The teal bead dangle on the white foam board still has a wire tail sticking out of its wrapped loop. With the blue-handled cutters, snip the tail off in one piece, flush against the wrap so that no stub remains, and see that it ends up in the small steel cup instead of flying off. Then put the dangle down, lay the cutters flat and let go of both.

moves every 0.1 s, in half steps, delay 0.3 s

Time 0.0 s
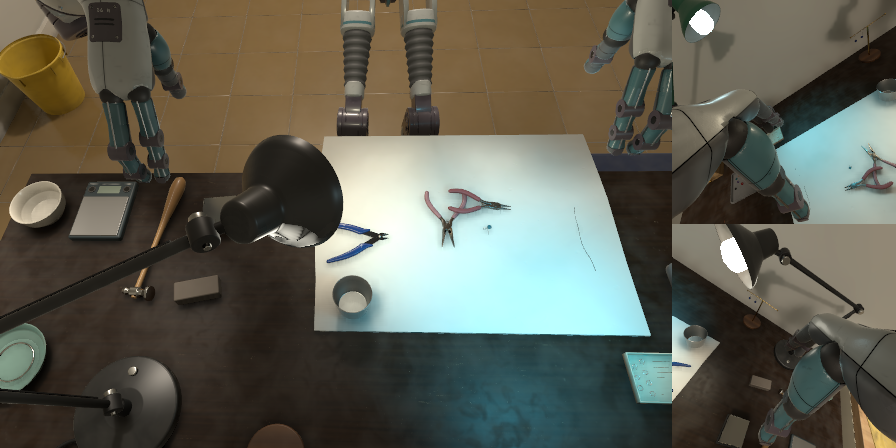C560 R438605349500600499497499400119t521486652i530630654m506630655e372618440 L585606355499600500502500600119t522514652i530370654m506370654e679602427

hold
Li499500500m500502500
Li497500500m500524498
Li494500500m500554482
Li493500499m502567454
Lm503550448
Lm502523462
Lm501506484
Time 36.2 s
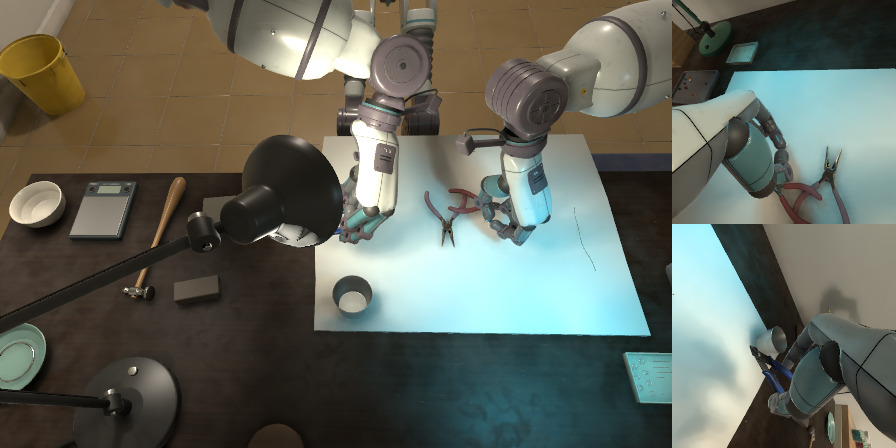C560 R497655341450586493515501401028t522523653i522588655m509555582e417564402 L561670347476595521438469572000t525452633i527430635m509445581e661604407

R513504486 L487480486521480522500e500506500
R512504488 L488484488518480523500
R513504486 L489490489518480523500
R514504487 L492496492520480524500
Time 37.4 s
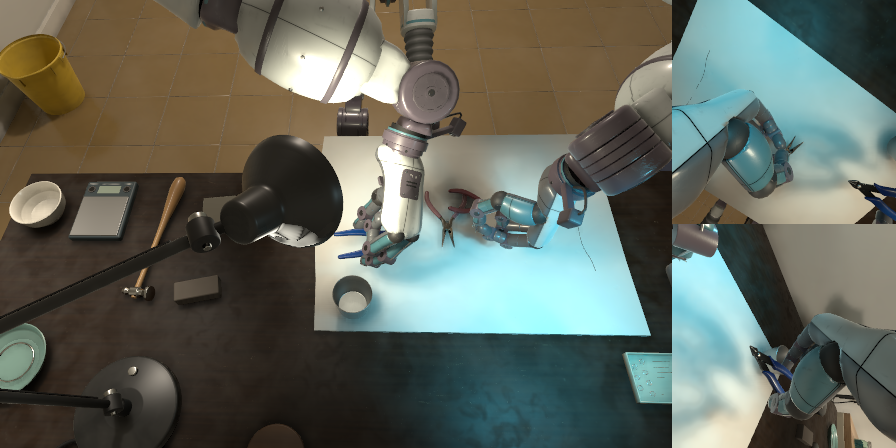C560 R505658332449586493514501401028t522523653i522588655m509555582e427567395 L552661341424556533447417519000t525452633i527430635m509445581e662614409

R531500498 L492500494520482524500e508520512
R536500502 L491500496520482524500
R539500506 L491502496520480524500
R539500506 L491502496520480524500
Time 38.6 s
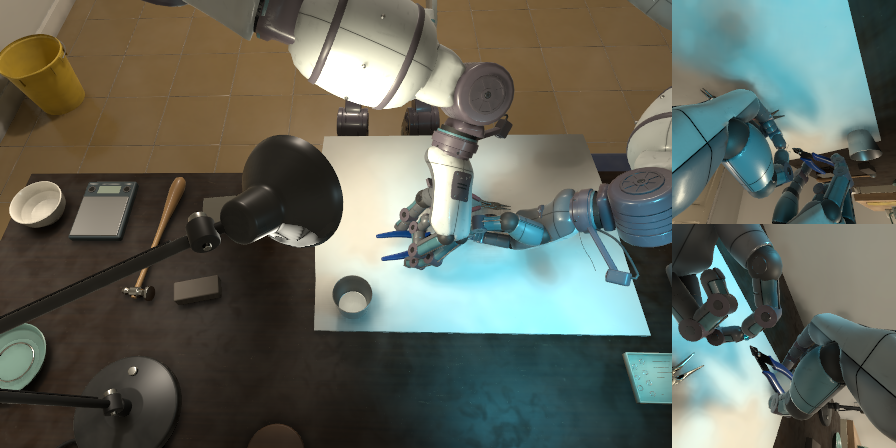C560 R523659331449586493514501401028t522523653i522588655m509555582e443568389 L546658337401502510494406467000t525452633i527430635m509445581e665629416

R502500501498500499500i500496499
R502500501494500498500m500500501
R501498503492498499500
R503498503492498499500t500504500
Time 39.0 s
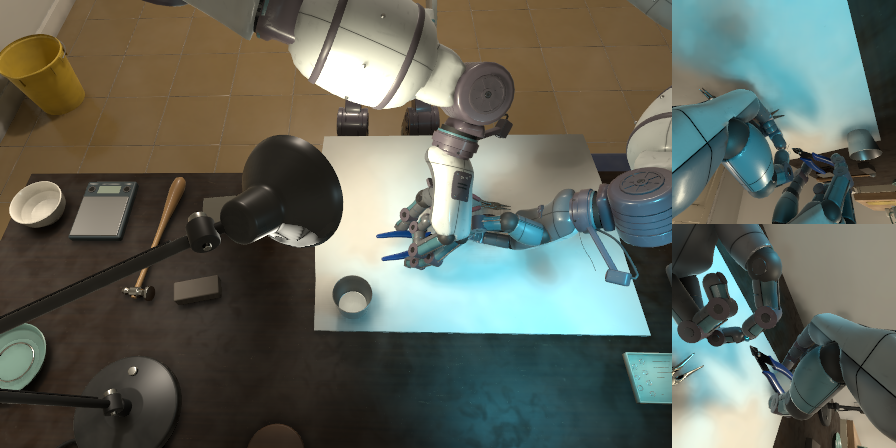C560 R523659331449586493514501401028t522523653i522588655m509555582e443568389 L546658337401502510494406468000t525453633i527431635m509445583e665629416

R504496502490500498500m500500501
R504498502489500500500i500496500e506492501
R504498502489500500500
R504498502490500498500m500500501
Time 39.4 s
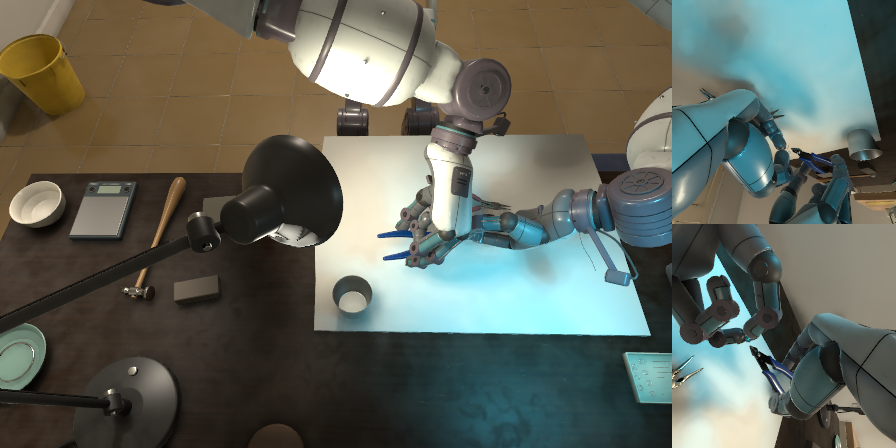C560 R523658331450586488515495401028t522523654i522588654m509555583e442568389 L545658337401502510494406468000t525453633i527431635m509446584e665629416

R503498503492500499500
Rm500500501
R502500501498500499500
hold
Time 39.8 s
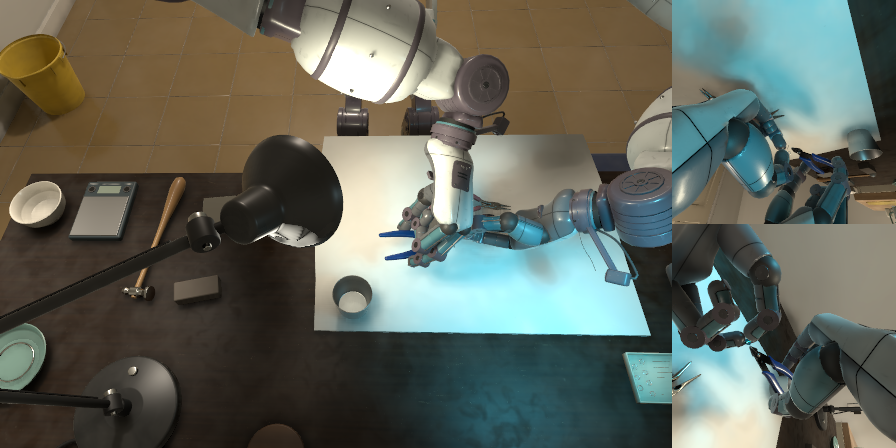C560 R524658331451585482515488402029t522523654i522589655m509555584e443567389 L545659337401502510494406468000t525453633i527431635m509446584e665629416

R500500500
hold
hold
Ri500496499m500500501
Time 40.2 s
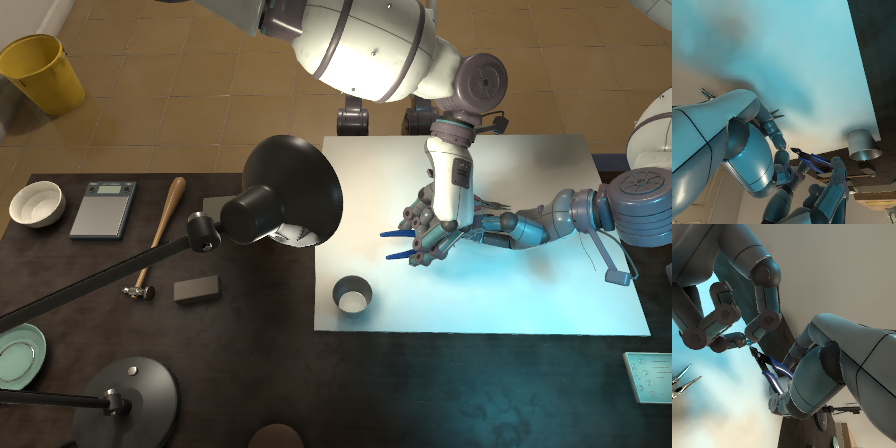C560 R525658332452585480515485402029t522522654i522589655m509555585e443567389 L545659337401502510494406468000t525453633i527431635m509446584e665629416

R500498500t500504499
hold
R501498503
R501498503
R502498501m500500501
R502498501
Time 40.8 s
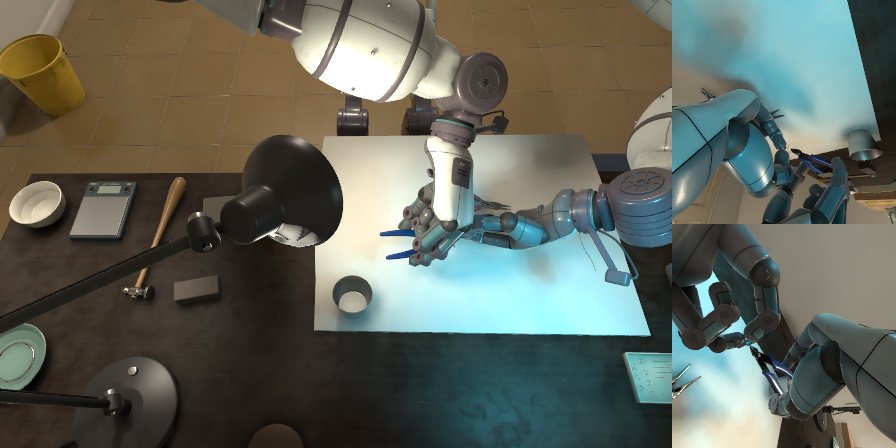C560 R524657332452585480515485402030t522522654i522590655m509555585e443567389 L545659337401502510494406468000t525453633i527431635m509446584e665629416

R502498501
R502498501
hold
hold
R500498500
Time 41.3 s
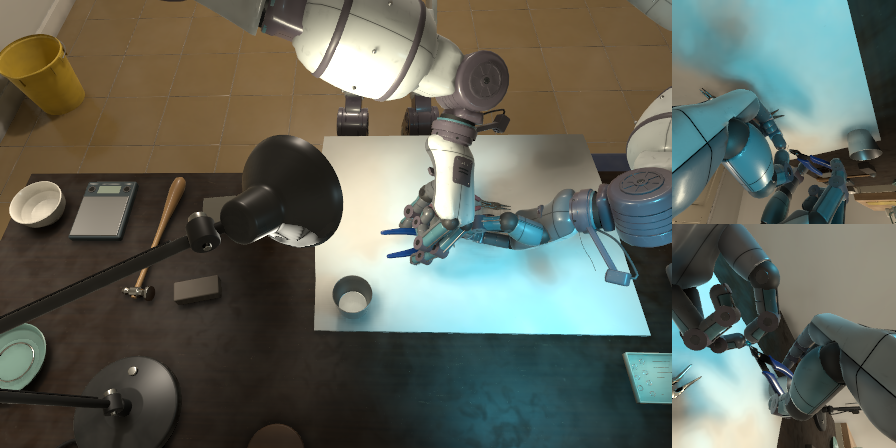C560 R525657332452585480515485402030t522522653i522590655m509555586e443567389 L545659337401502510494406468000t525453633i527431635m509446584e665629416

R502498501
R504498502
R504498502
hold
R504498500 Lt501498499m500500501
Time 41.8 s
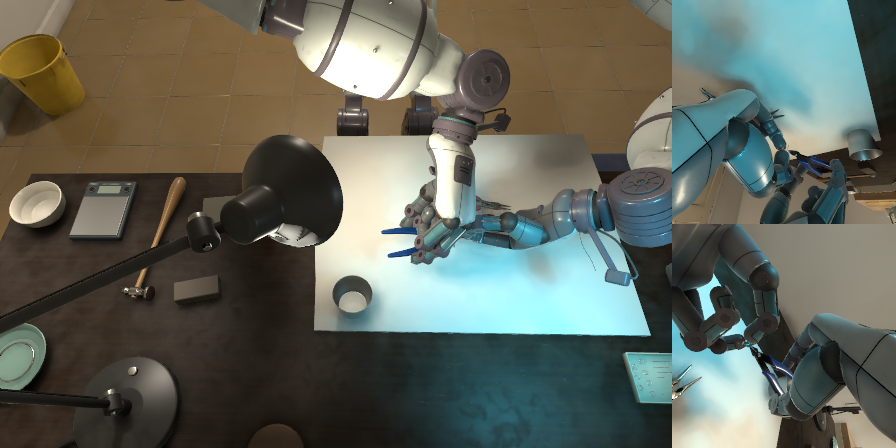C560 R525657332452585480515485402030t522522653i522590655m509555586e444567389 L545659337401502510494406468000t525453633i527431635m509446584e665629416

hold
R504498502
hold
hold
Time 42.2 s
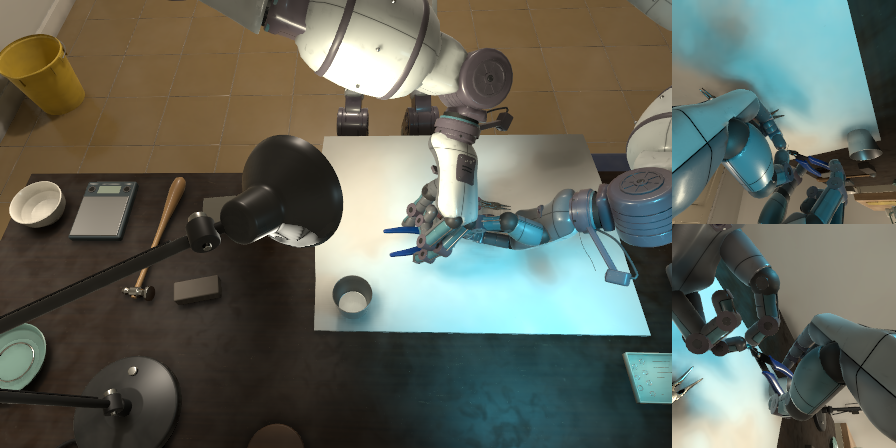C560 R526656332452585480515485402030t522522653i522590655m509555586e444566389 L545659337401502510494406468000t525453633i527431635m509446584e665629416

R502500501
hold
hold
hold
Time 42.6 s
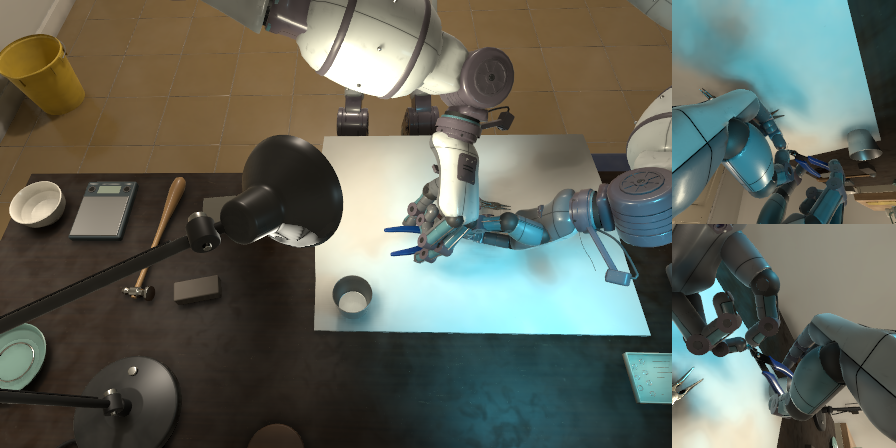C560 R526656332452585480515485402030t522522653i522590655m509555586e444566389 L546659337401502510494406468000t525453633i527430635m509446585e665629416

hold
Rm500500501
R498500499
hold
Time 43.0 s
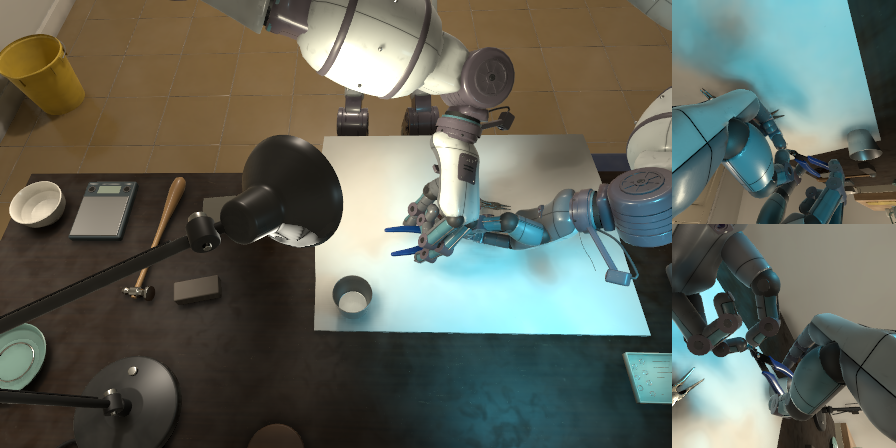C560 R526656333452585480515485402030t522522653i522590655m509555586e445566389 L546659337401502510494406468000t525452633i527430635m509446585e665629416

R496500498
hold
hold
R501500498
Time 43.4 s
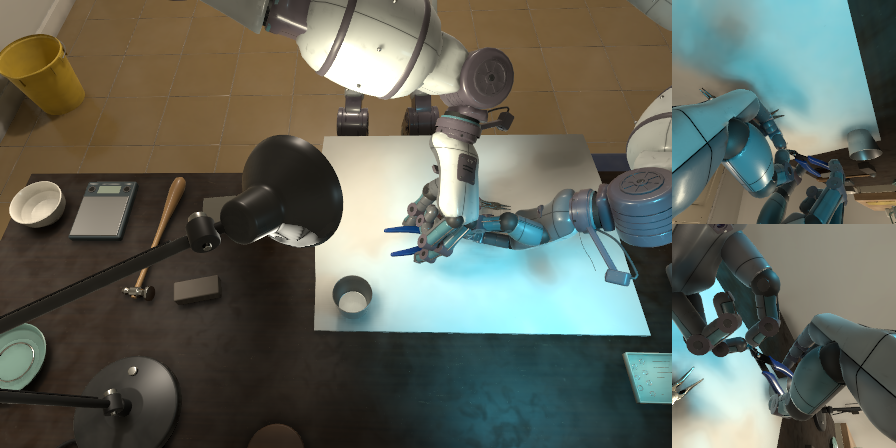C560 R526656332452585480515485402030t522522653i522590655m509555587e444566389 L545659337401502510494406468000t525452633i527431635m509446585e665629416

hold
R500500500
hold
hold
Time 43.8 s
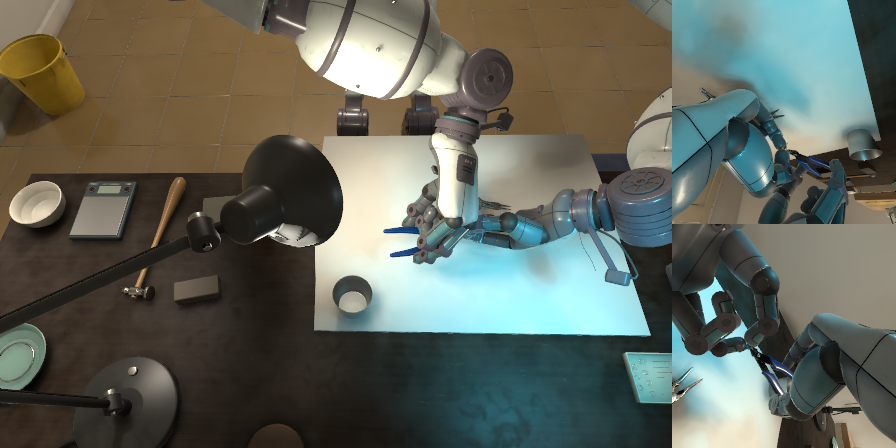C560 R526656332452585480515485402030t522522653i522590655m509555587e444566389 L545658337401502510494406468000t525452633i527431635m509446585e665629416

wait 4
R502500501
hold
R502500501
hold
hold
R502500501
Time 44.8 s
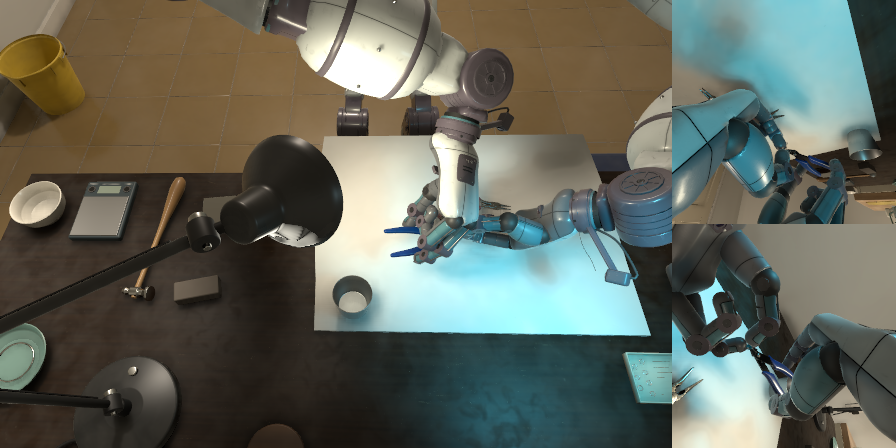C560 R526656332452585480515485402030t522522653i522590655m509555587e444567389 L545659337401502510494406468000t525452633i527431635m509446585e665629416

hold
hold
R502498501
hold
hold
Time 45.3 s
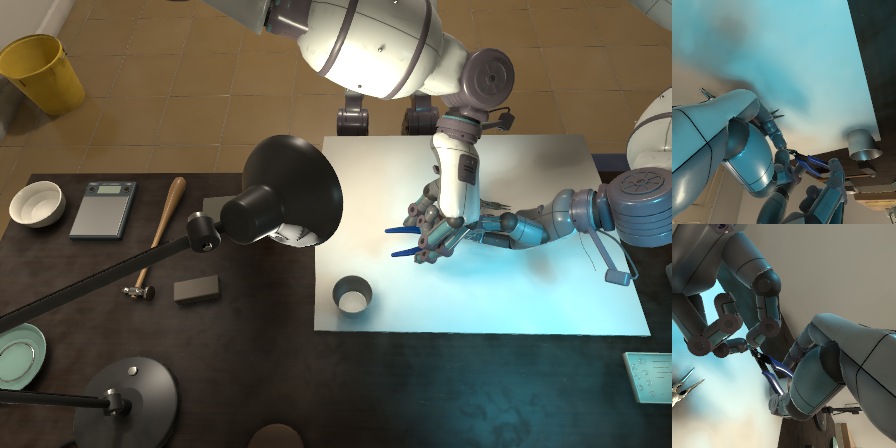C560 R527656332452585480515485402030t522522653i522590655m509555587e445567389 L545659337401502510494406468000t525452633i527431635m509446585e665629416

hold
hold
R498500499
hold
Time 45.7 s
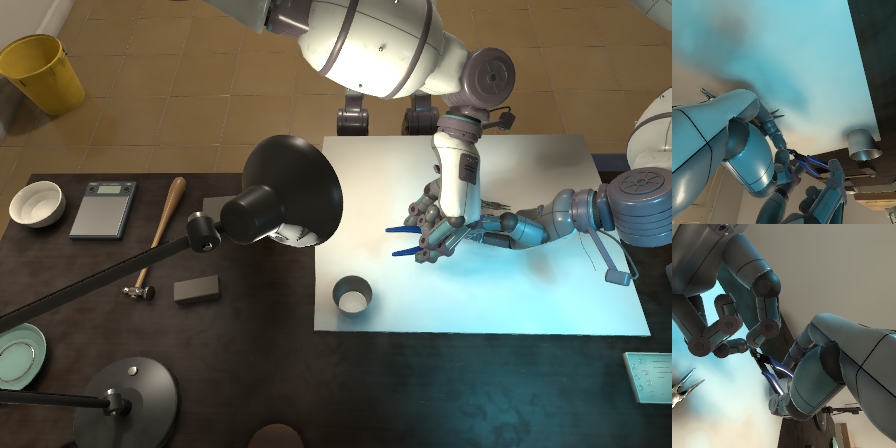C560 R527656332452585480515485402030t522522653i522590655m509555587e445566389 L545659337401502510494406468000t525452633i527431635m509446585e665629416

R498500499
hold
hold
R501500498
R503500499
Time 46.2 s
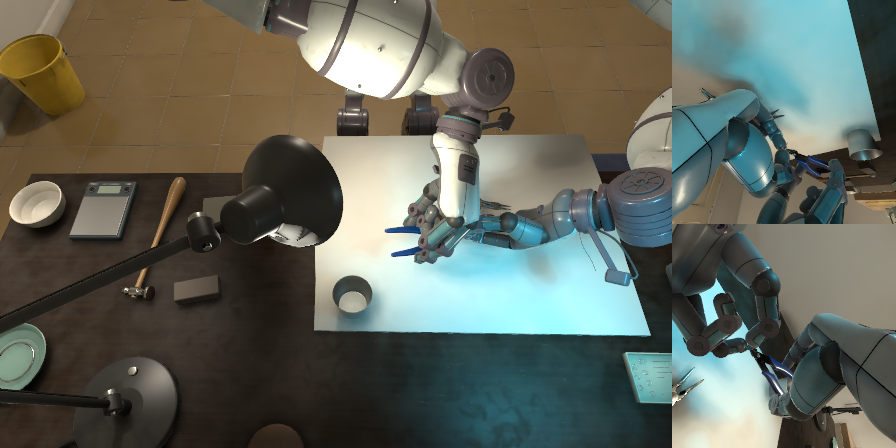C560 R526656332452585480515485402030t522522653i522590655m509555587e445567389 L545659337401502510494406468000t525452633i527431635m509446585e665629416

Lm500500499
R502500501
R502500501 Lt499497499
hold
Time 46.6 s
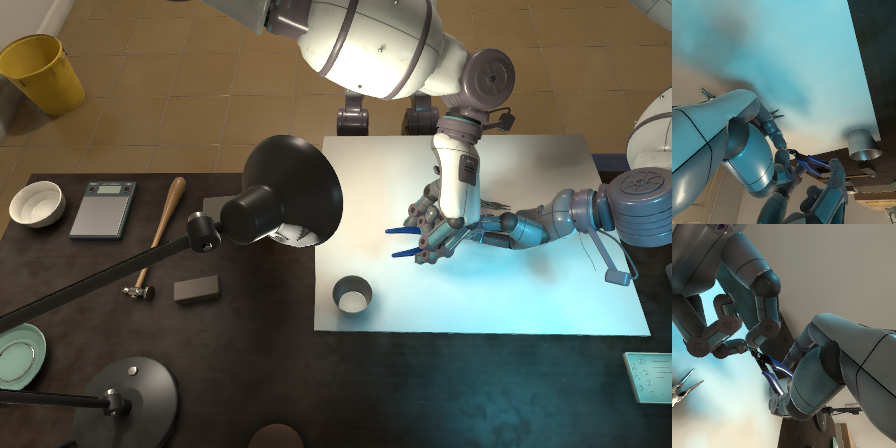C560 R527656332452585480515485402030t522522653i522590655m509555587e445567389 L545659337401502510494406468000t525452633i527431635m509446585e665629416

R502500501 Lt500497499m500499499
Li500503499
Lt500499499i500502499
Lm500500501
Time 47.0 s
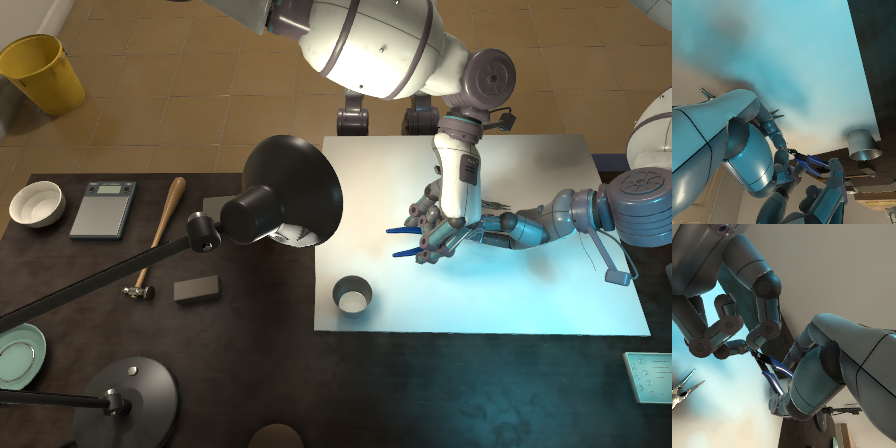C560 R527656332452585480515485402030t522522653i522590655m509555587e445567389 L545659337401502510494406468000t524452633i527430635m509446584e665629416

hold
Lm500501502
Rt501505500
hold
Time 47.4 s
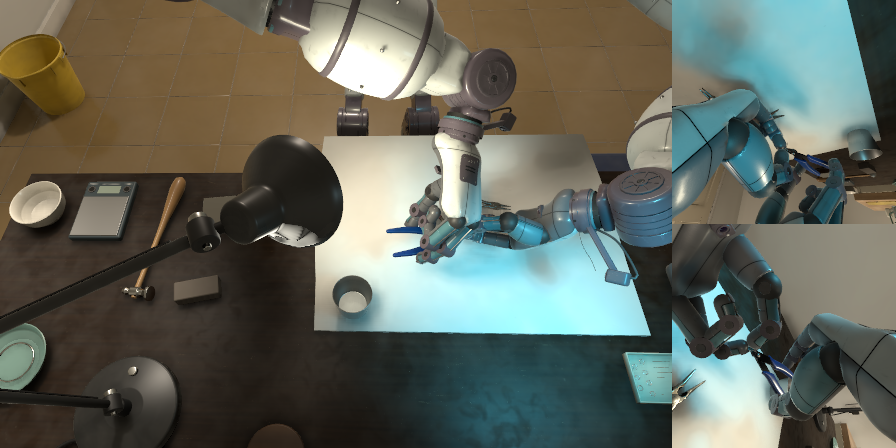C560 R527656332452585480515485402030t522522653i522590655m509555587e445567389 L545659337401502510494406468000t524452633i527430635m509445584e665629416

R500498500m500500499
hold
Rm500500498
hold
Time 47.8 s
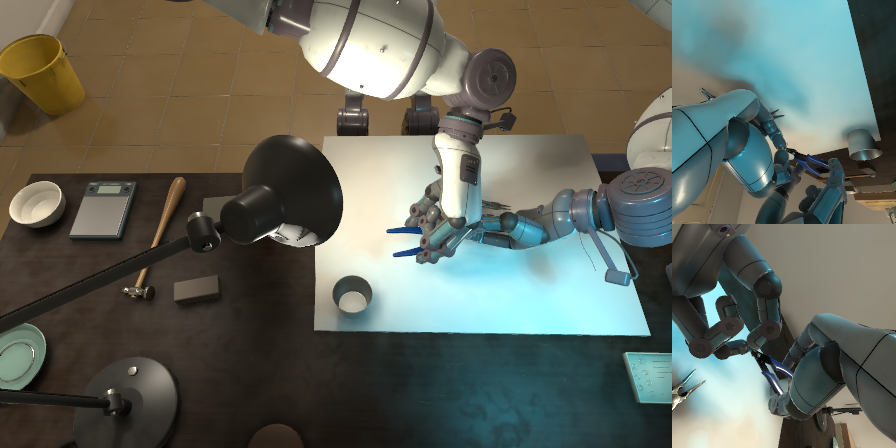C560 R527656332452585480515485402030t522522654i522590655m509555587e445567389 L545659337401502510494406468000t524452633i527430635m509446585e665629416

hold
hold
R500498500
hold
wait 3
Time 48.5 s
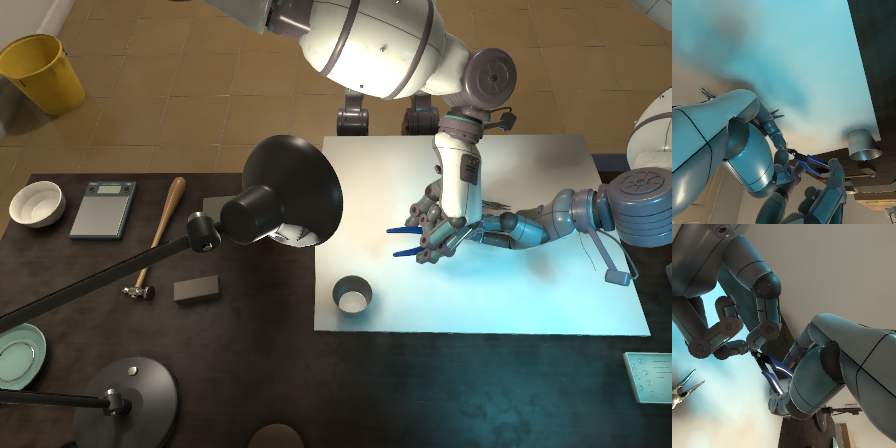C560 R527656332452585480515485402030t522522654i522590655m509555585e445567389 L545659337401502510494406468000t524452633i527430635m509446585e665629416

hold
R499498502
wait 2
R502498501
hold
R500498500
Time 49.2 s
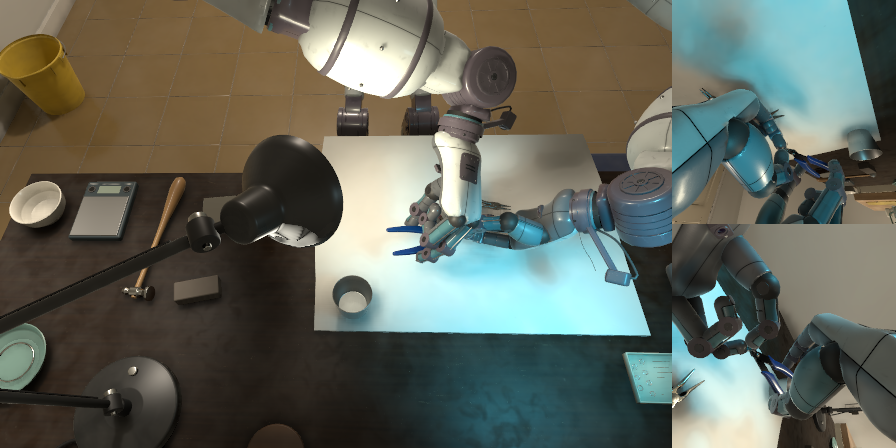C560 R527656332452585480515485402030t522522654i522590655m509555585e445566389 L545659337401502510494406468000t524452633i527430635m509446585e665629416

hold
hold
hold
hold
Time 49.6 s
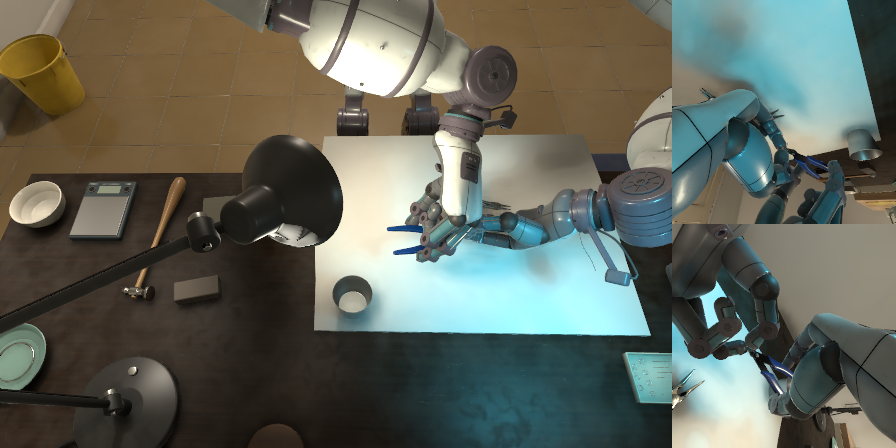C560 R527655332452585480515485402030t522522654i522590655m509555585e445566389 L545659337401502510494406468000t524452633i527430635m509446585e665629416

hold
R499498502
R497498501
hold
R498500499t499505499i501495499
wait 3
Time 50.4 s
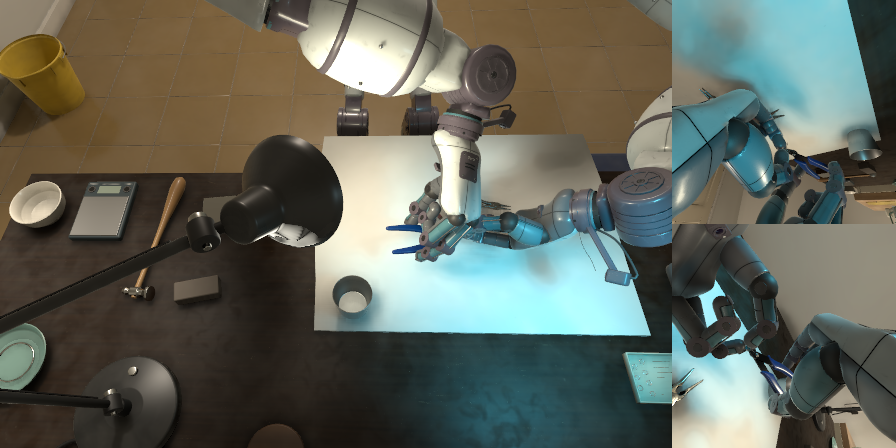C560 R527655333452585480515485402030t523522654i522590655m509555585e445566389 L545658337401502510494406468000t524452633i527430635m509446585e665629416

Rt499505499i500494499
Rt500506499m500500499
Ri501493499m500500498
hold
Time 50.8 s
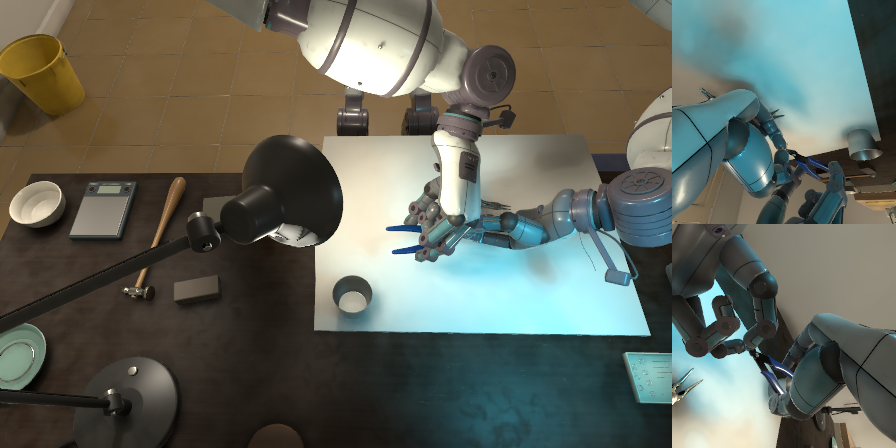C560 R527655332452585480515485402029t522523653i522590655m509555585e445566389 L545659337401502510494406468000t524452633i527430635m509446585e665629416

hold
hold
hold
hold
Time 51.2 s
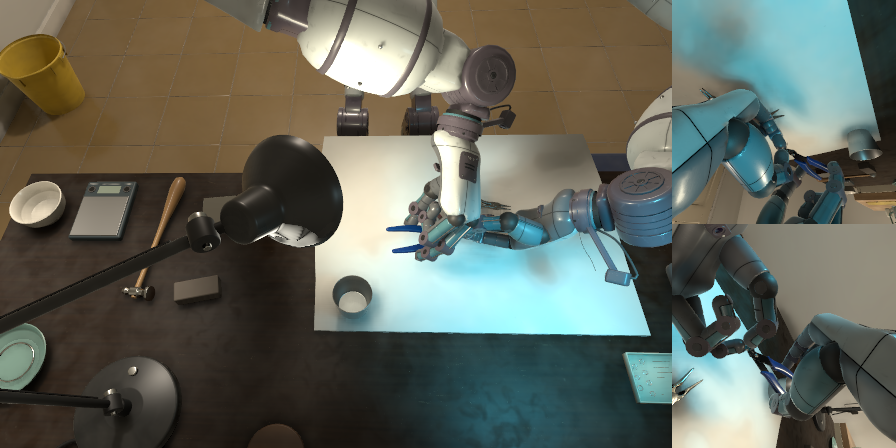C560 R527655333452585480515485402028t522523653i522588654m509555583e445566389 L545659337401502510494406468000t524452633i527430635m509446585e665629416

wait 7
R502498501
hold
R501498498
hold
R500498500
hold
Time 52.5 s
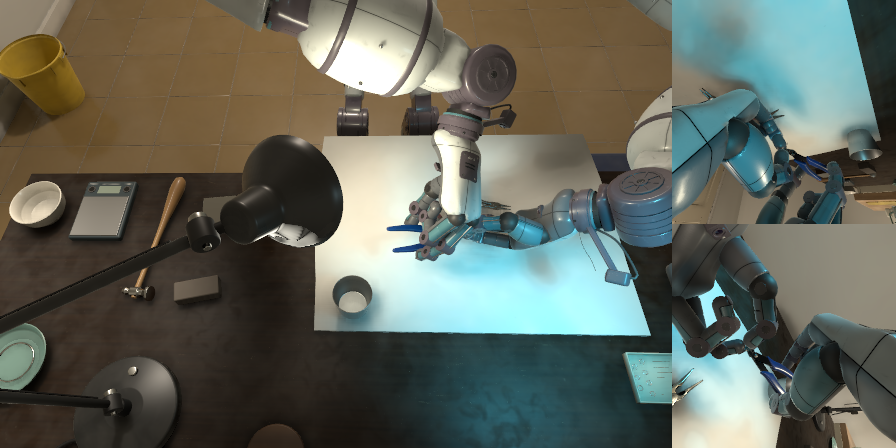C560 R527655333452585480515485402028t522524653i522588654m509555583e445566389 L545659337401502510494406468000t524452633i527430635m509446585e665629416

hold
R500498500
hold
hold
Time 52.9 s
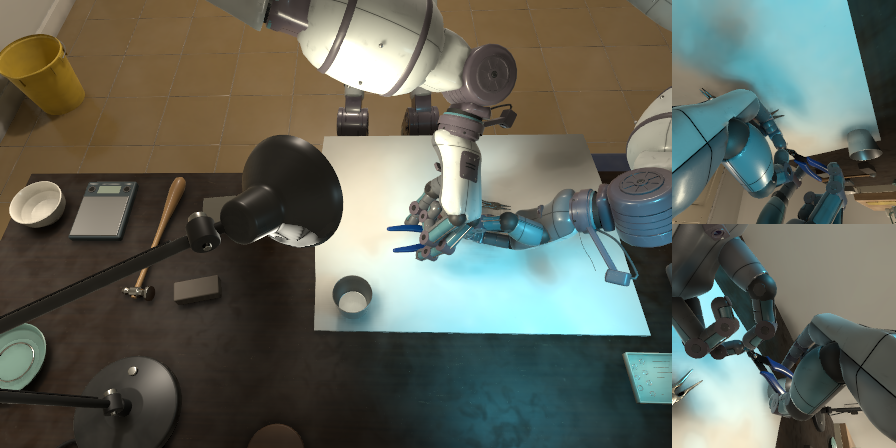C560 R527655332452585480515485402028t522523653i522588654m509555583e445566389 L545658337401502510494406468000t524452633i527430635m509446585e665629416

hold
hold
R500498500
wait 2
Rt502506500i500495500m500500499
R500498500
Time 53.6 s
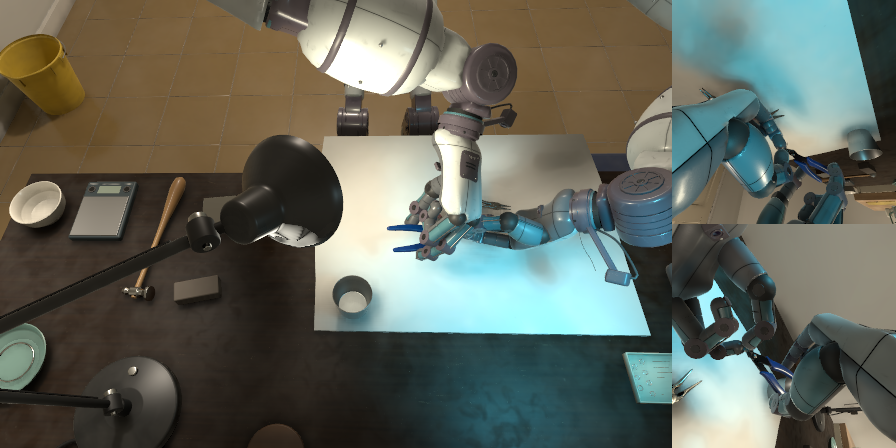C560 R527654332452585480515485402028t522523653i522588654m509555583e445566389 L545659337401502510494406468000t524452633i527431635m509446585e665629416

hold
hold
hold
R498500499
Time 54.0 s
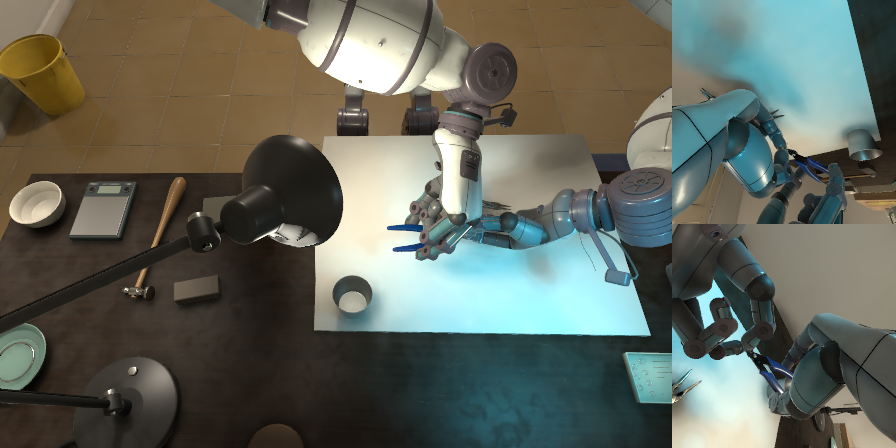C560 R527654332452585480515485402027t523524653i522588655m509555582e445565390 L545659337401502510494406468000t524452633i527431635m509446585e665629416

R496500500t499504499
R492500499500496500500 L497500501
R486500496501494498500 L493500501
R479502493501488494500 L486500503
R476504490501482492500 L480498502
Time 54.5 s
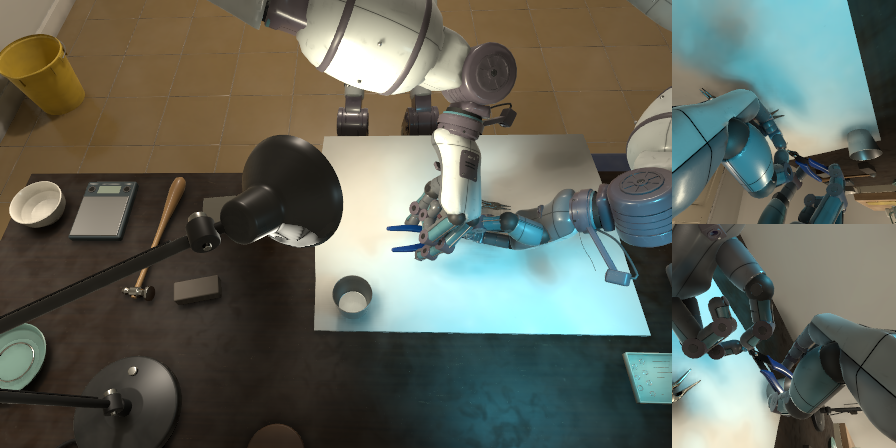C560 R526654332452585480515485402027t523524654i522589655m509555582e444565390 L545659337401502510494406468000t524452633i527431635m509446585e665629416

R472506488502478490500 L474498504
R470508485503474488500 L470498504
R468508484506470487500 L468500504e489498489
R470508485506468485500 L468500504e488498488
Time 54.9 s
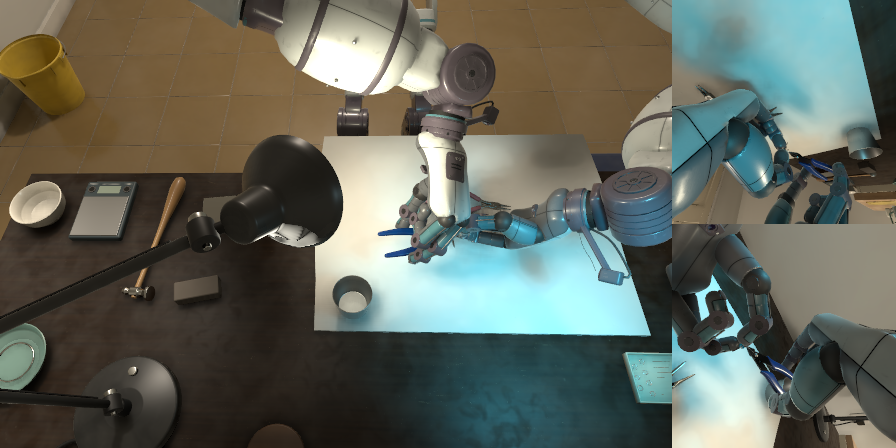C560 R523655331456587476523485404028t522523653i522588655m509555582e436566392 L543658337401502510494406468000t524452633i527431635m509446585e664630415

R471508486506470487500 L470498504e488500488
R476508485505474489500 L472498505e489502491
R481508488505480489500 L477500503e491502492
R486504492504484491500 L484500502
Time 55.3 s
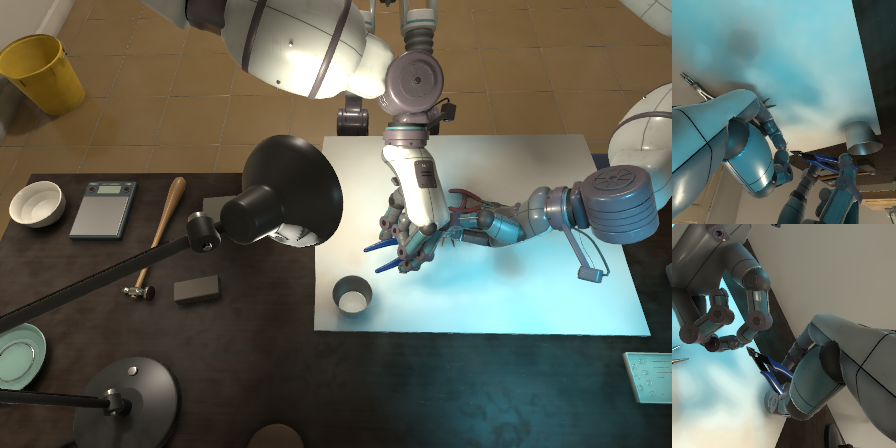C560 R517656327469591471542485410028t522523653i522588655m509555582e419569399 L536658338401502510494406468000t524452633i527431635m509446585e662630412

R491504496502490494500 L490500502
R497500497502494496500 L496498500
hold
R498500499 L500500500
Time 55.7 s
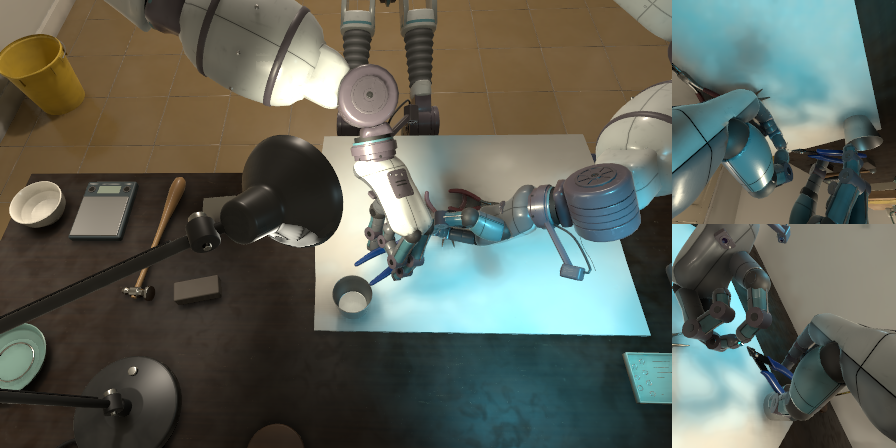C560 R513658325480593470555485418028t522523653i522588655m509555582e409572404 L531658339401502510494406468000t524452633i527431635m509446585e659630410

hold
hold
R502500501
Ri500496499m500500501
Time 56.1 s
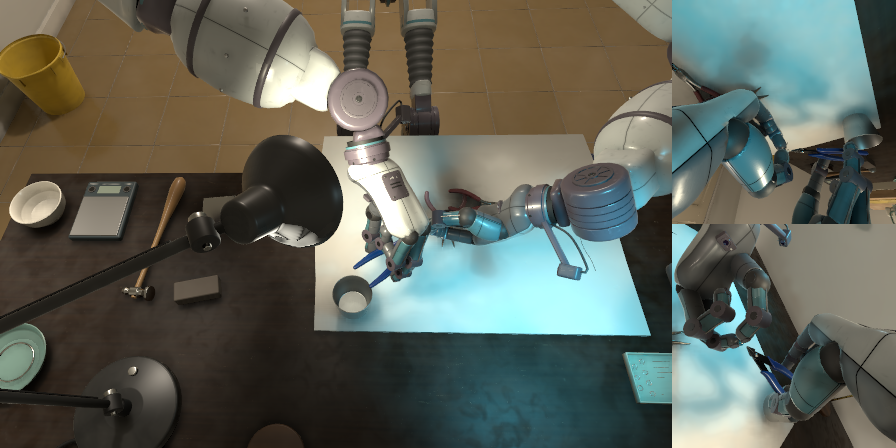C560 R513658324482594470557485419028t522523653i522588655m509555582e407573405 L530658339401502510494406468000t524452633i527431635m509446585e659630410

R502500501t500504500
R502498501i500497499m500500502
R503498503m500500502
Rm500500502
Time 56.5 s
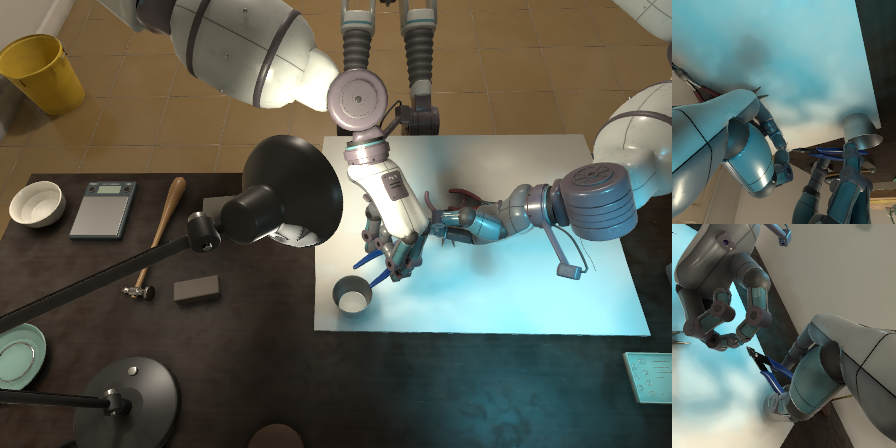C560 R513658324482594470557484419028t522523653i522588655m509555582e407573405 L530658339401502510494406468000t524452633i527431635m509446585e659630410

R502500501t500504499
R502500501m500500501
R504500502m500500501
hold
